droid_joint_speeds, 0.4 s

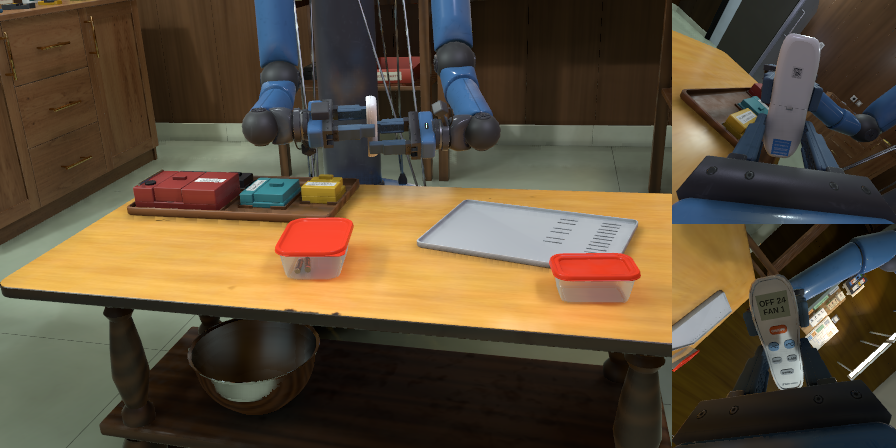R joints 18 -5 95 90 -93 -61, 445 -98 165, 26 97 -1, -84 23 50, 44. L joints -11 11 67 89 -94 109, 426 -81 125, -26 -97 0, -84 23 50, 49. Torso joints 357. Base. Camera 1857 -481 505, -91 19 -36, 23 97 -6

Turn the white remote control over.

[0.00, 0.00, 0.00, 0.00, 0.00, 0.00, 0.64, 0.00, 0.00, -0.01, 0.00, 0.00, 0.00, 0.32, 0.000, 0.000, 0.000, 0.000]
